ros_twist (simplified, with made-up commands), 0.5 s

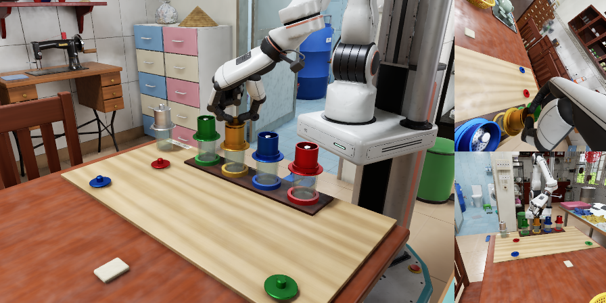R 503 56 908, -9 -27 -96, 89 -46 4, 2, tips 24 49 155, 26 80 157, 9 65 88, -15 62 79, -32 60 72. Camera 902 832 1189, -41 -83 -38, -90 44 -1

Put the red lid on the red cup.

twist: {linear: {x: 0.000, y: 0.000, z: -0.010}, angular: {x: 0.00, y: 0.00, z: 0.00}}
gripper: {position: 0.010}
thumb: {thumb_x: 0.000, thumb_y: -0.010, thumb_z: 0.001}
index: {index_x: -0.002, index_y: 0.017, index_z: 0.001}
middle: {middle_x: 0.000, middle_y: -0.003, middle_z: 0.015}
ring: {ring_x: -0.001, ring_y: -0.005, ring_z: 0.010}
little: {little_x: 0.000, little_y: -0.005, little_z: 0.011}
